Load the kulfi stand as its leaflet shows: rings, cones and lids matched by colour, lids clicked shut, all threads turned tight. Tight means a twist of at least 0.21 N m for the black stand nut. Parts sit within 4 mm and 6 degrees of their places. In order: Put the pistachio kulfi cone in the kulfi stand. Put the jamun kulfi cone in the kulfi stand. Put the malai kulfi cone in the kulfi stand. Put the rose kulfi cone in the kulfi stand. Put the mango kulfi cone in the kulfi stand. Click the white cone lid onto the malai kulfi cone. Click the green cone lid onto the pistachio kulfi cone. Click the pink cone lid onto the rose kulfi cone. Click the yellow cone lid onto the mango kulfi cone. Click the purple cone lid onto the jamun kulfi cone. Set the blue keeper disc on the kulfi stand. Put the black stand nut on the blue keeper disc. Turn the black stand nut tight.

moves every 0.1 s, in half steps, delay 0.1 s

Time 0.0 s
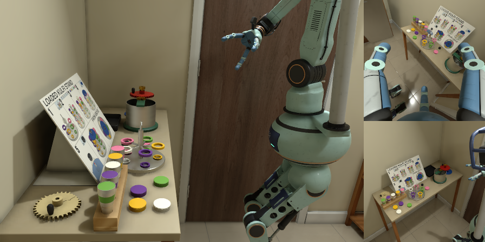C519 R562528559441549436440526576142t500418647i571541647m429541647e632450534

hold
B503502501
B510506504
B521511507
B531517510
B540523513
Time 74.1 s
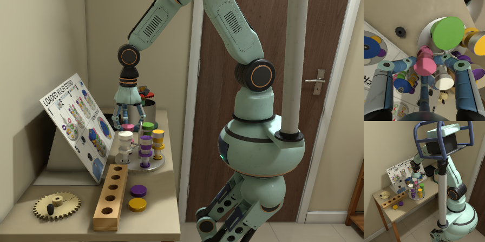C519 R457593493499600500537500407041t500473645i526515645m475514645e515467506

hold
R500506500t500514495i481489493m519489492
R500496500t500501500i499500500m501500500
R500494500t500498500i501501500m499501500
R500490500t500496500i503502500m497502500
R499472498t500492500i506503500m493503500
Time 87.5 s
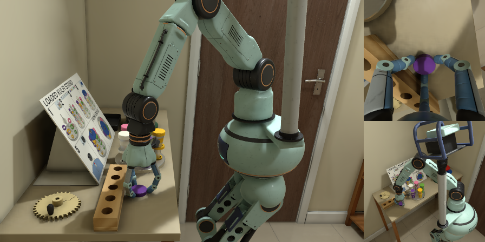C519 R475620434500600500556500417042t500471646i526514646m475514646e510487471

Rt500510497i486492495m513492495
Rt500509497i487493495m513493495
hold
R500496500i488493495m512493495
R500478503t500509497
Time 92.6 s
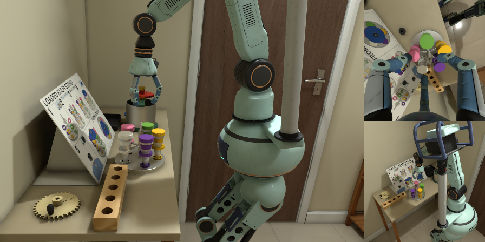C519 R468568501500600499558499418060t500462647i533519646m467519646e538454512

R471490604503518500500
R469490605501518502500
R469490605501518502500
R469490605503518500500
R469490605503518500500
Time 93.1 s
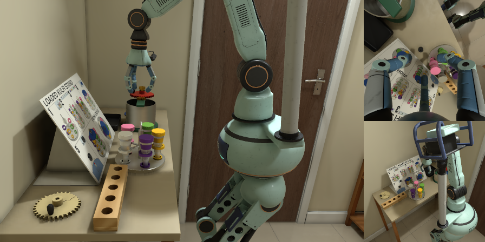C519 R461565526500600499544499410060t500462647i533519646m467519646e535455517

R469490605502518499500
R471490604502518499500
R469490605503518500500
R471488604503518500500
R471488604501518502500
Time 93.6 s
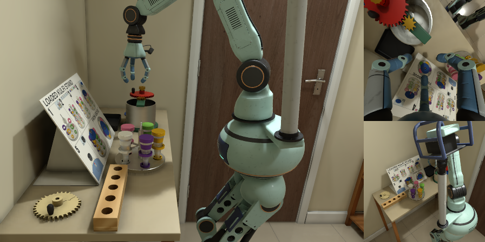C519 R453561558500600499527499404060t500462647i533519646m467519646e525461528

R471490604501518502500
R471490604502518499500
R471490604502518499500
R471492604501518502500
R471498604501518502500
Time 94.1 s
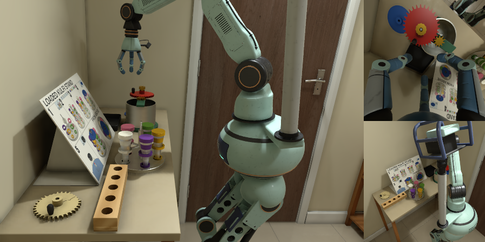C519 R446558584501600499511499401060t500462647i533519646m467519646e517468539

R471508604501518502500
R470528600503518500500
R473546593503516500500
R478566579501514502500
R484582563501512502500
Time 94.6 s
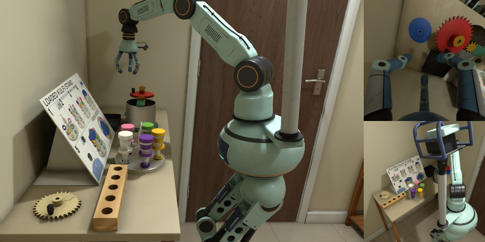C519 R438567612500600499494499400060t500462647i533519646m467519646e505490560

R487594544501508502500
R491598529501504502500
R495586513
R498564504503502500500
R500534500
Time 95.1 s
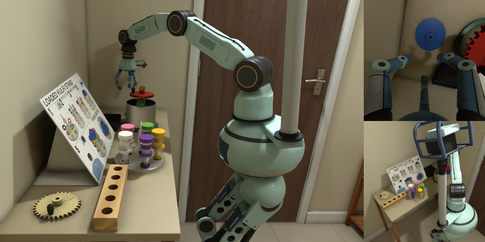C519 R436590620500600500489500401060t500462647i533519646m467519646e500504566

R500512500500500500500
hold
hold
hold
R502520499
R503542500
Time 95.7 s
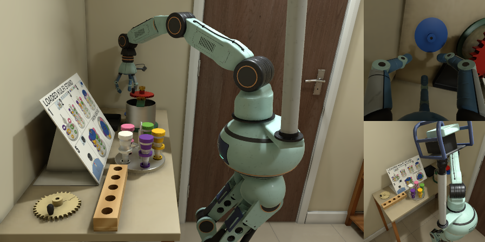C519 R436591620500600500489500401060t500462647i533519646m467519646e500504567

R504558502
R506562501
R514560500
R522552499
R530540501
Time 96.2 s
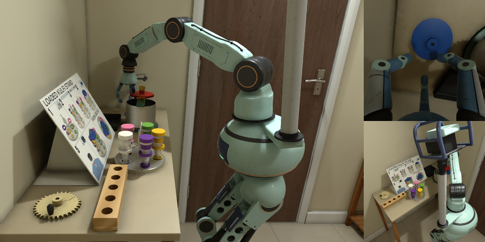C519 R438606620500600500489500401060t500462647i533519646m467519646e499510568

R533530501
R529528499
R520528498
R510528497
R505526497
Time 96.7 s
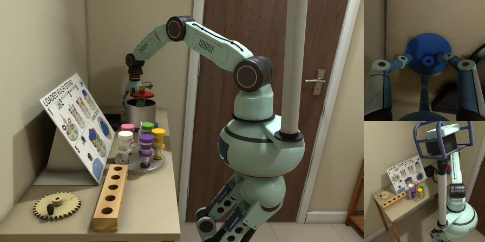C519 R446616620500600500489500401060t500462647i533519646m467519646e500509570

R503516498
hold
hold
Rt500499500
Rt500506500i496498501m504497501
Rt500512500i490495500m510494500
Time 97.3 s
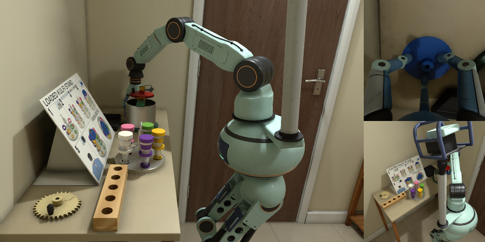C519 R446619619500600500489500401059t500463647i533519646m468519646e500509570

Rt500512500i490494500
Rt500512500i490494500m511494500
Rt500505500i490494500m510494500
Rt500505500i495497500m504498500
Rt500504500i500500499m504497500
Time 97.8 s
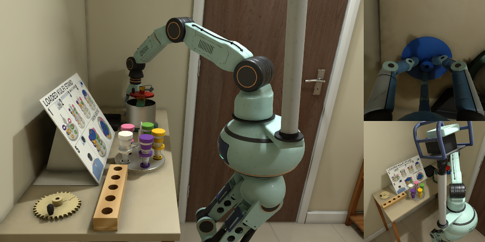C519 R446618619500600500489500401029t500478647i520512647m481511647e500509570

Rt500511496i488493494m512493494
Rt500520490i475486485m525486484
Rt500523486i470483479m529483478
Rt500520488i473485482m526486481
Rt500518490i474486484m525487483
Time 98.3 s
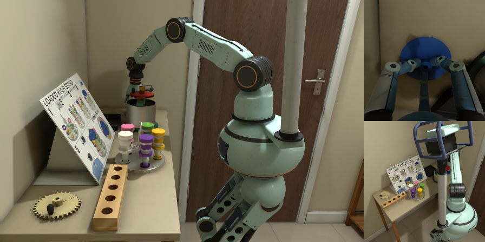C519 R446619619500600500489500401021t500484645i518510645m484508645e500510570

Ri475486484
Rt500518490i474485483m526487483
hold
R497496500
R491480501
R484462502
R470446502
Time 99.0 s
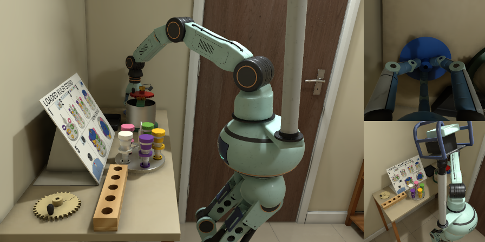C519 R445616619500600500489500401021t500484645i518510645m484508645e500509569

R460434502
R464420501
R478408501
R491398501
R497394500m526488483
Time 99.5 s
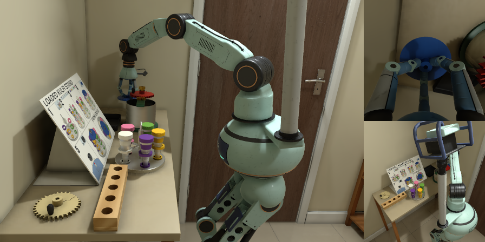C519 R437592620500600500489500401021t500484645i518510645m484508645e501504567

R501396492
R505398479
R509410457500498500500
R514426434500496500500
R517448414499494498500
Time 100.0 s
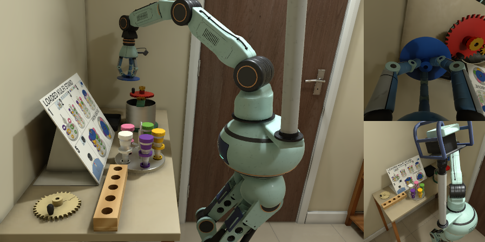C519 R438568613499600501490500400021t500484645i518510645m484509645e505492561

R519470403499494498500
R520490397499494498500
R521500395499494498500
R522506396499494498500
R522506396497494500500
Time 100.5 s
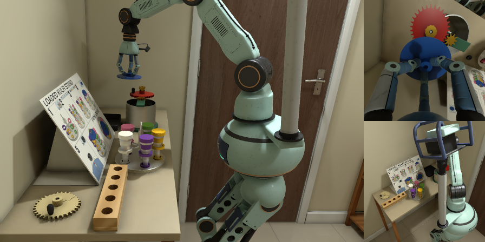C519 R444563583500600501496501400021t500484645i518510645m484509645e514471541

R519506396498494501500
R521506395500494500500
R522506396499494498500i473486482
R520506397499494498500
R521508395499494498500
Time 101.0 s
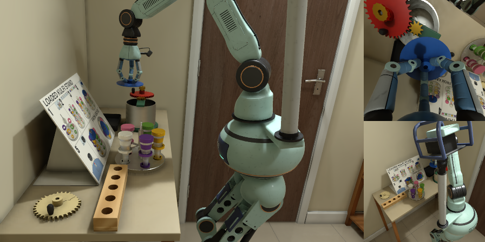C519 R449565557500600501502501400021t500484645i518510645m484509645e521464530

R521508395497494500500
R522506396497494500500
R522506396499494498500
R520506397500494500500
R521506395498494501500
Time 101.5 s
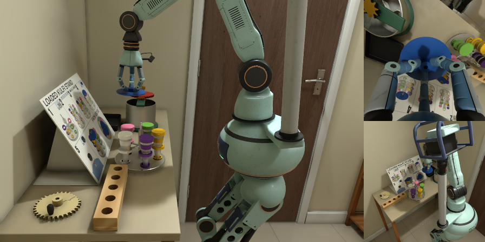C519 R455567526500600501508501400021t500484645i518510645m484509645e528458518

R522506396497494500500
R522506396499494498500
R521508395499494498500
R519508396497494500500
R520512397497494500500
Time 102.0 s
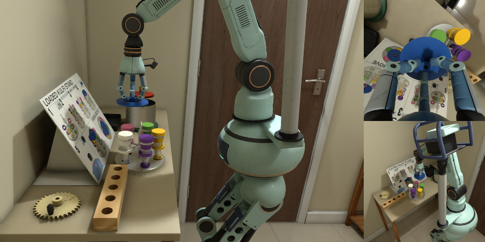C519 R460569500500600501513501401021t500484645i518510645m484509645e530457512

R521518405497494500500
R514528426
R508534455499498498500
R503524480
hold
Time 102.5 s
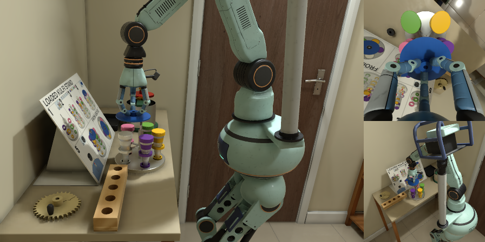C519 R463576480500600501517500401021t500484645i518510645m484509645e527460504

hold
hold
R500500500
hold
hold
R520502518
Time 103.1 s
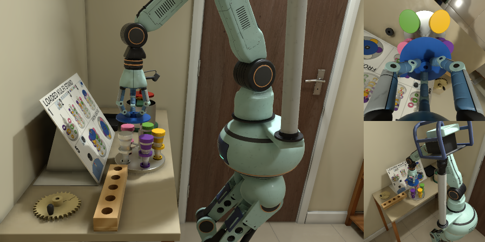C519 R464576480500600500517500401021t500484645i518510645m484509645e527460504

R538504532
R531506527
R515510514
R503514505
R500516500
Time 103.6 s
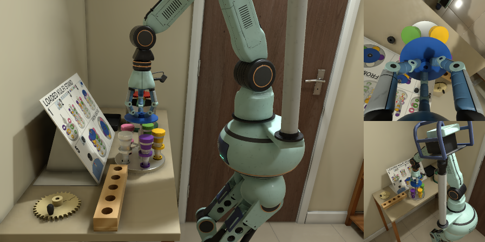C519 R470578485500600500517500401021t500484645i518510645m484509645e530458507

R500520500
R500522500i472485481m526488484
R500528500
R500534500
R500528500
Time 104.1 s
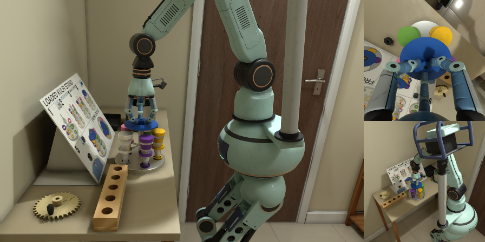C519 R470585485501600500517500401021t500484645i518511645m484509645e527460506

R501522502
R501512502
hold
Rt500517491i474485482m525488484
hold
Rt500513494i479488488m520490489
Rt500504498i492496497m507497497
R498498501t500499500i501500500m499500500
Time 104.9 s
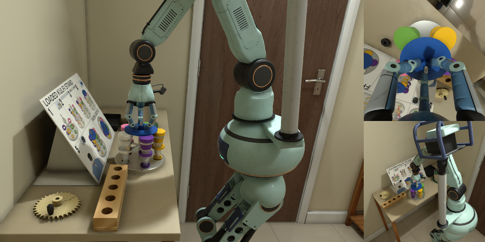C519 R470588485500600500517500401022t500483645i518511645m484509646e524461505

Rt500497500i502502500m498502500
R498494501t500495500i504502500m496502500
R496474505t500490500i507504500m493504500
R492456516501498502500t500491501i507503501
R474466546501496502500i504501501
